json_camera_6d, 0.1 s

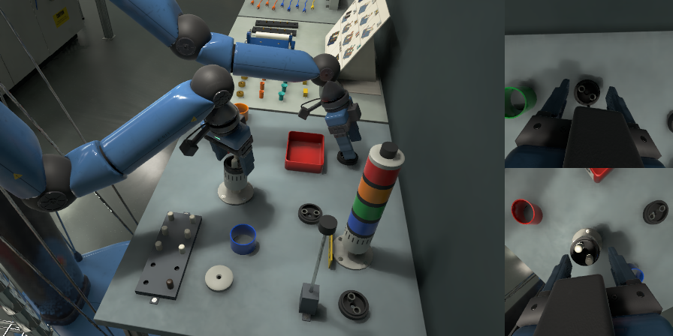R -39 -17 836, 13 57 81, 79 43 -43, 68. L 264 -60 986, 43 77 48, -38 63 -67, 68. Base. Camera 1503, 2 -72 -69
{"right": {"position": [-0.039, -0.017, 0.836], "rotation": [0.597, -0.702, 0.389, 0.791, 0.434, -0.432], "gripper": 0.068}, "left": {"position": [0.264, -0.060, 0.986], "rotation": [0.820, -0.105, -0.563, -0.382, 0.631, -0.675], "gripper": 0.068}, "base": [0.000, 0.000, 0.000]}

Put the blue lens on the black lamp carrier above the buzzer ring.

{"right": {"position": [-0.040, -0.017, 0.835], "rotation": [0.597, -0.702, 0.389, 0.791, 0.433, -0.432], "gripper": 0.071}, "left": {"position": [0.264, -0.060, 0.986], "rotation": [0.820, -0.105, -0.563, -0.382, 0.631, -0.675], "gripper": 0.068}, "base": [0.000, 0.000, 0.000]}
